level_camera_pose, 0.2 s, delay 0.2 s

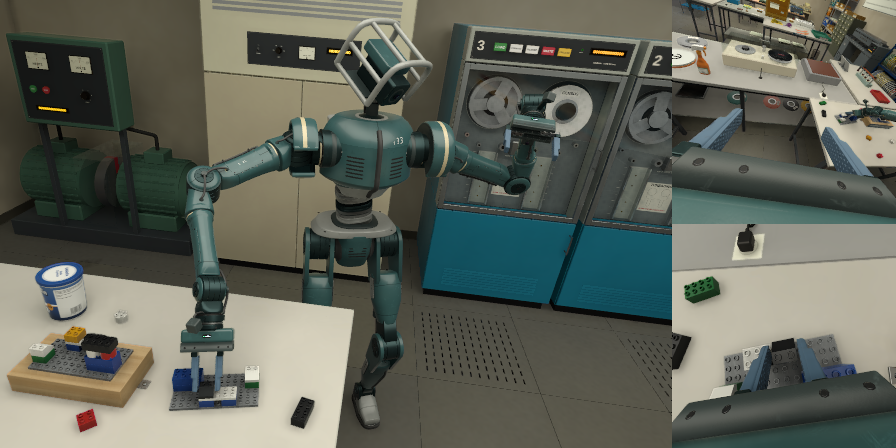R -230 766 712, 7 80 -59, -99 0 -13, 36. L 537 305 1127, -26 43 -86, -96 -3 28, 110. Base. Camera 818, 3 44 90, 100 -7 0
R443692428507580441401500487036 L634576532474543414404497528110 B500500500

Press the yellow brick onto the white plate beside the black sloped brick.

R441684433503580441400500495036
